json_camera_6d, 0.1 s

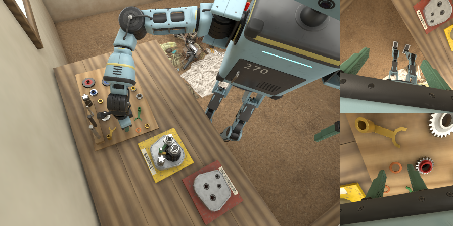R -220 59 893, -9 48 88, -47 -80 39, 46. L 475 88 506, -9 47 88, -94 -34 9, 110. Base. Camera 1624, 9 -47 -88
{"right": {"position": [-0.220, 0.059, 0.893], "rotation": [-0.881, 0.374, -0.291, -0.466, -0.796, 0.386], "gripper": 0.046}, "left": {"position": [0.475, 0.088, 0.506], "rotation": [-0.341, 0.814, -0.470, -0.936, -0.341, 0.088], "gripper": 0.110}, "base": [0.000, 0.000, 0.000]}

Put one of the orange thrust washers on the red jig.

{"right": {"position": [-0.221, 0.062, 0.898], "rotation": [-0.881, 0.374, -0.291, -0.465, -0.797, 0.385], "gripper": 0.046}, "left": {"position": [0.475, 0.088, 0.506], "rotation": [-0.341, 0.814, -0.470, -0.936, -0.341, 0.088], "gripper": 0.110}, "base": [0.000, 0.000, 0.000]}
